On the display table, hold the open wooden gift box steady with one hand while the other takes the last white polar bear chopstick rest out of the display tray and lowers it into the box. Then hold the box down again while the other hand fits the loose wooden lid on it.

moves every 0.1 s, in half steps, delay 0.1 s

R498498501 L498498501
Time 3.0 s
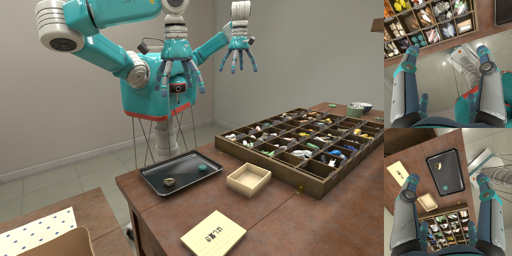C521 R493526391500600500544500590126t500427623i572500623m500572623r428500623e422487388 L551522468500600500456500410126t500573623i573500623m500427623r427500623e560480539

R503506503499504502500
R510522508495512505500
R518538514489520507500
R522550519486526510500
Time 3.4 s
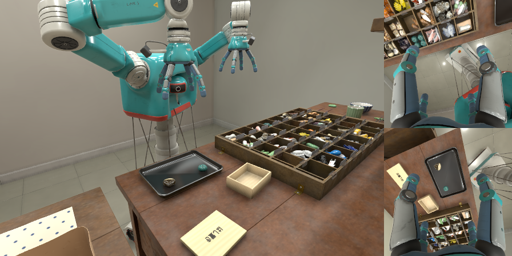C521 R494529392498600497549504587126t500427623i572500623m500572623r428500623e424486388 L551523468500600500456500410126t500573623i573500623m500427623r427500623e560480539

R524560518487528512500
R526570518487530512500
R526580518486530510500e571480501
R524588518486528510500e580484503
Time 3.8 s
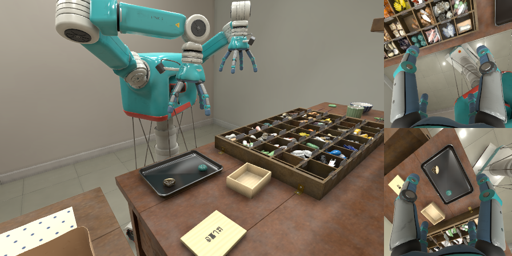C521 R500544396487599489565517574126t500427623i572500623m500572623r428500623e434482387 L551523468500600500456500410126t500573623i573500623m500427623r427500623e560480539

R521594517488526509500e582506498
R519598516490522509500e581524492
R513584511493516506500
R508558506496510501500
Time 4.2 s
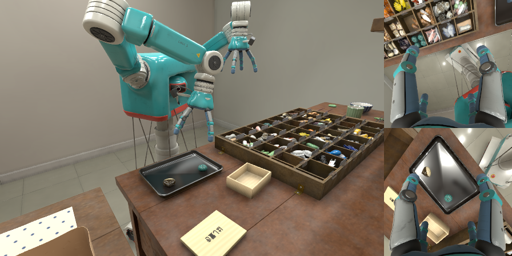C521 R504564399477596483576528559126t500427623i572500623m500572623r428500623e452482387 L551523468500600500456500410126t500573623i573500623m500427623r427500623e560480539

R501532504498506501500
hold
hold
hold
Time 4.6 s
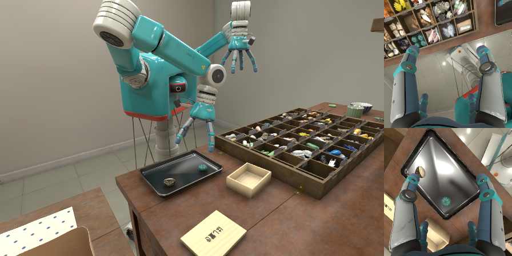C521 R505571399476596483578529556126t500427623i572500623m500572623r428500623e458485386 L551523468500600500456500410126t500573623i573500623m500427623r427500623e560480539

hold
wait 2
R498494501
hold
hold
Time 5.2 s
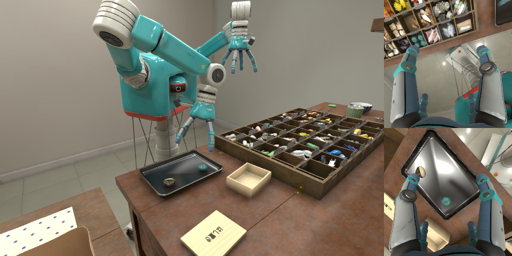C521 R505570399476596483578529556126t500427623i572500623m500572623r428500623e458485386 L551523468500600500456500410126t500573623i573500623m500427623r427500623e560480539

hold
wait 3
R501516502
R502536499
R502552499
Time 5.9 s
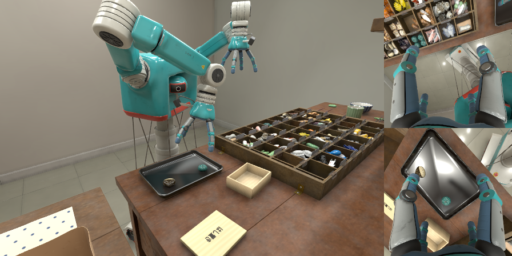C521 R505571399476596483578529556126t500427623i572500623m500572623r428500623e459485386 L551523468500600500456500410126t500573623i573500623m500427623r427500623e560480539

R498556499
R491546496
R483532490e491526488
R472516483
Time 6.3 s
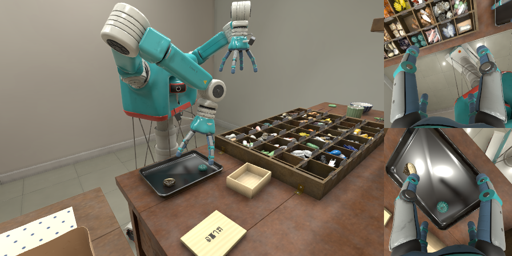C521 R505583399476596483578529556126t500427623i572500623m500572623r428500623e463490385 L551523468500600500456500410126t500573623i573500623m500427623r427500623e560480539

R466504476 L498496501
R462498475
R462498475
R462498475m500498501
